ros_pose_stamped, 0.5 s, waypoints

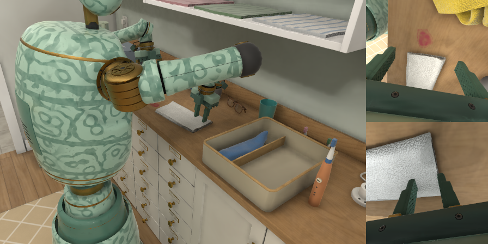R 467 -79 52, -2 15 -99, 14 -98 -15, 35. L 422 241 131, 0 -25 -97, 100 8 -2, 100. Base. Camera -200 -855 600, 52 70 -49, 81 -58 3
right_pose: {position: {x: 0.4666, y: -0.0794, z: 0.0516}, orientation: {x: -0.995, y: -0.072, z: 0.005, w: 0.075}}
right_gripper: {position: 0.0349}
left_pose: {position: {x: 0.4217, y: 0.2412, z: 0.1313}, orientation: {x: 0.673, y: 0.729, z: -0.092, w: 0.085}}
left_gripper: {position: 0.0999}
base: {forward: 0.0000, left: 0.0000, turn_left: 0.000}

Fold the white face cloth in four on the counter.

right_pose: {position: {x: 0.4609, y: -0.0800, z: 0.0213}, orientation: {x: -0.995, y: -0.072, z: 0.005, w: 0.075}}
